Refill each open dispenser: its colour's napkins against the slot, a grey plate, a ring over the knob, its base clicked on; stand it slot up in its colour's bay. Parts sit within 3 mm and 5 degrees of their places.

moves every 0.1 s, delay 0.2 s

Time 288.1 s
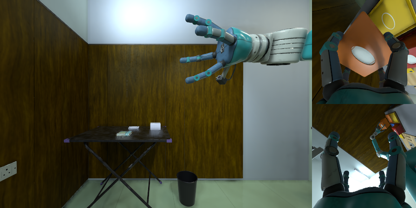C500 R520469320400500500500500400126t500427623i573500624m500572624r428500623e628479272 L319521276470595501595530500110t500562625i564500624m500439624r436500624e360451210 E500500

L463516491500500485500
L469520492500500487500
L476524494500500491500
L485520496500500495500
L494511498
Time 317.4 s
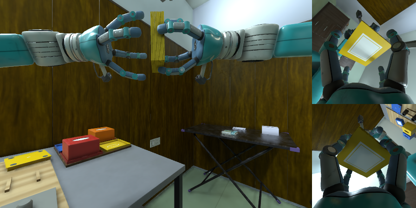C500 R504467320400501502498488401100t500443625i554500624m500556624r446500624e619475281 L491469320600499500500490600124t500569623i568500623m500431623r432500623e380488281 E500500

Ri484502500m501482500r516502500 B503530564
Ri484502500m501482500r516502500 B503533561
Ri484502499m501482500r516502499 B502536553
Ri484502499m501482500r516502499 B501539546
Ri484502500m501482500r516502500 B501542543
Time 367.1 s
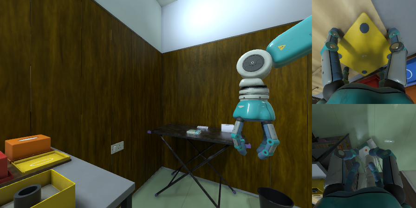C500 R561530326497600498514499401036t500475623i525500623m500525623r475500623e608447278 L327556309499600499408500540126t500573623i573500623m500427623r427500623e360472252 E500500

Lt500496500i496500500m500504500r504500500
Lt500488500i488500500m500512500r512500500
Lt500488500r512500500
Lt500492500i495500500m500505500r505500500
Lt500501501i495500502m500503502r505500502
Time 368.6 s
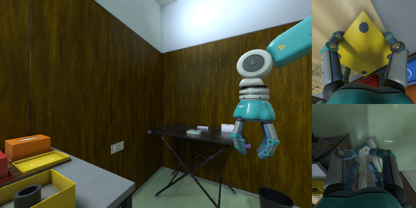C500 R562530326497600498514498401036t500475623i525500623m500525623r475500623e608447278 L327554309500600499408500540112t500563625i564500625m500438625r436500624e360472251 E500500

L516464498500507500500
L527474497500512500500
L537486496500516500500
L542493495500518499500
L542495495500518499500
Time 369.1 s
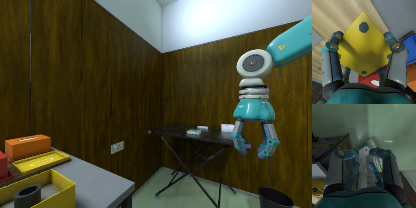C500 R561530326497600498514499401036t500475623i525500623m500525623r475500623e608447278 L334537309499600499414500550112t500563625i564500625m500438625r436500624e358464243 E500500

L542496495500518500500e500493492
L543496495500519500500
L543495495500519499500
L542496495500518499500
L542496495500518500500
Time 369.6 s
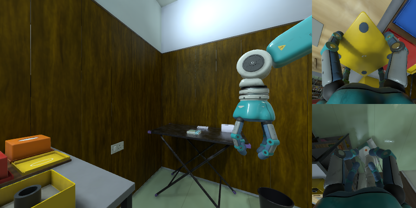C500 R561531326497600498514499401036t500475623i525500623m500525623r475500623e608447278 L360535306499600499439500579112t500563625i564500625m500438625r436500624e358460237 E500500

L542495495500519500500
L542495495500519499500
L542496495500518499500
L543496495500518500500
L543496495500519500500e507493516
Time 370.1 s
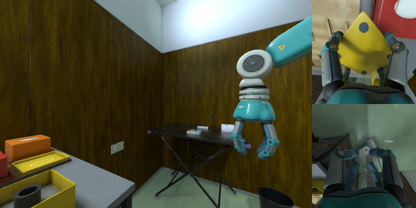C500 R562531326497600498514499401036t500475623i525500623m500525623r475500623e608447278 L381533304500600499467500595112t500563625i564500625m500438625r436500624e358460239 E500500

L543496495500519500500
L543495495500519499500i479501502r522501503
L542495495499518499500i479501502r522501503
L542496495500518500500i479501503r522501503
L543496495500519500500i479501503r522501503
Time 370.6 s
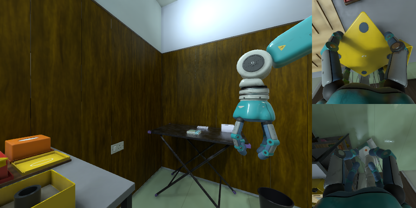C500 R562531326497600498514499401036t500475623i525500623m500525623r475500623e608447278 L407532302500600499506501600112t500563625i564500625m500438625r436500624e363457250 E500500

L543496495500519499500i479501503r522501503
L541500495500518499500i479502503r522502503e520495528
L539506495500517500500i479502503r522502503
L531513496500513500500i479502503r522502503
L521518497500509499500i479502503r522502503
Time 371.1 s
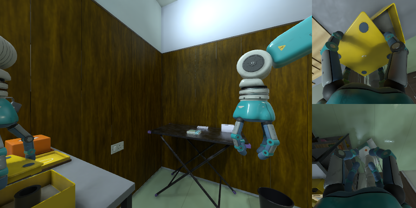C500 R562531326497600498514499401036t500475623i525500623m500525623r475500623e608447278 L430532299500600499540501591112t500563625i564500625m500438625r436500624e373454266 E500500

L511515498500505499500i479502503r522502503
L503508498i479502503r522502503
L500503499i479502503r522502503
Li479502503r522502503
Li479502503r522502503
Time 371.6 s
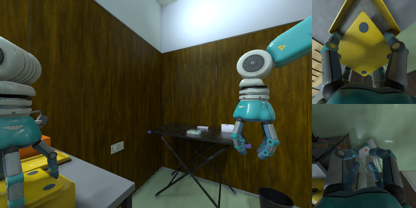C500 R561531326497600498514499401036t500475623i525500623m500525623r475500623e608447278 L438539298500600499551501586112t500563625i564500625m500438625r436500624e377457272 E500500

Li479502503r522502503
Li479502503r522502503
Li479502503r522502503
Li479502503m501517502r522502503
Li479502503m501517502r522502503
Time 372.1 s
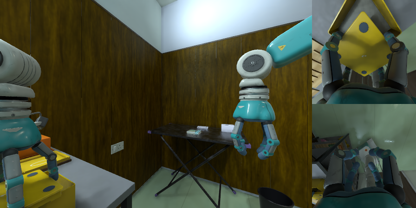C500 R562531326497600498514499401036t500475623i525500623m500525623r475500623e608447278 L438539298500600499551501586112t500563625i564500625m500438625r436500624e377457272 E500500

Li479502503m501517502r522502503
L500498502i479502503r522502503
L499498505499499500500i479502503r522502503
L498499510497499499500i479502503r522502503
L498500515496499498500i479503503r522503503
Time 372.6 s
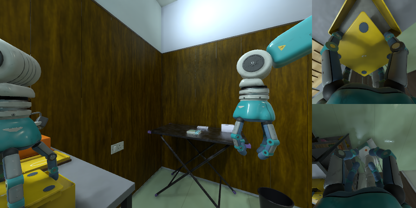C500 R562531326497600498514499401036t500475623i525500623m500525623r475500623e608447278 L438539299500600499551501586112t500563625i564500625m500438625r436500625e377457272 E500500

L497500517495498497500i479503503r522503503
L497501516496498498500i479503503r522503503
L498502512498499499500i479503503m501517503r522503503
L499502507499500499500i479503503m501517503r522503503
L499501503i479503503m501518503r522503503
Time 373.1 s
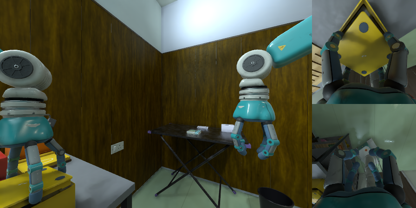C500 R562531326497600498514499401036t500475623i525500623m500525623r475500623e608447278 L437540307504600491549506587112t500563625i564500625m500438625r436500625e378460274 E500500

L499500500i479503503m501518502r522503503
L499499501i479503503m501518502r522503503
L499498502i478503503m501517502r522503503
L499498503i478503503m501517502r522503503
L499499503i479503503m501517502r522503503
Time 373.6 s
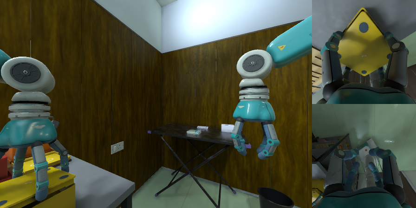C500 R562531326497600498514499401036t500475623i525500623m500525623r475500623e608447278 L436541309505599490549506587112t500563625i564500625m500438626r436500625e379461275 E500500

L499499502i479503503m501517502r522503503
L499498502i479503503m501517502r522503503
L500499502i479503503m501517502r522503503
L500499501i478503503m501517502r522503503
L500500501i478503503m501517502r522503503
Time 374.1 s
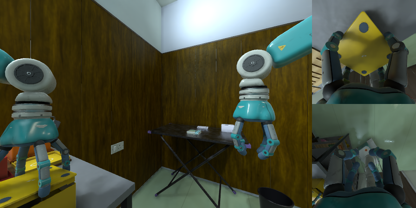C500 R562531326497600498514499401036t500475623i525500623m500525623r475500623e608447278 L436541311505599490549506587112t500563625i564500625m500438626r436500625e379461275 E500500

L499501501i478503503m501517502r522503503
L499501501i479503503m501517502r522503503
L499501501i479503503m501517502r522503503
L500502500501500500500i479503503m501517502r522503503
L500502500502500501500i479503503m501517502r522503503
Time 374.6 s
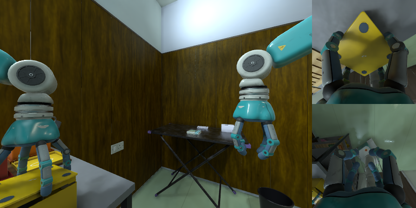C500 R561531326497600498514499401036t500475623i525500623m500525623r475500623e608447278 L436542312504599491548506587112t500563625i564500625m500438625r436500625e379462276 E500500

L500502499504500501500i478503502m501517502r522503502e500497499
L500503499504500501500i479503502m501517502r522503502e500497499
L500502499503500500500t500489502i478503502m501517502r522503502e499500499
Li479503503m501517502r522503503e499500499
Li479504503m501517502r522504503
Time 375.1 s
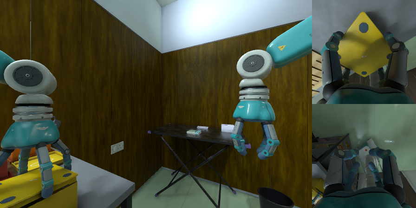C500 R561531326497600498514499401036t500475623i525500623m500525623r475500623e608447278 L436542312503600496548503588112t500563625i564500625m500438625r436500624e380461276 E500500

Li479504503m501517502r522504503
Lt500492502i484503503m501513502r516503503
L500500499t500497501i495501502m500504501r505501502
L500499499t500501500i501500500m500499500r499500500
Lt500502500i502500500m500498500r498500500
L500498499t500503500i503500500m500497501r497500500
L500497499502500502500
L500495500504500503500
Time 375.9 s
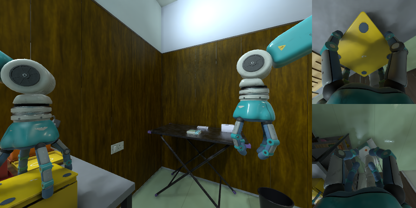C500 R561531326497600498514499401036t500475623i525500623m500525623r475500623e608447278 L436542312503600497548501588117t500565625i567500624m500435625r433500624e379460275 E500500

L500492499t500503499m500499499
L500489499501501501500t500503499i501500499m500498498r499500499
L500487499500504501500t500503499m500497498
L500486499500509500500t500502499r498500499
L500490499500521500500i502500499m500497499
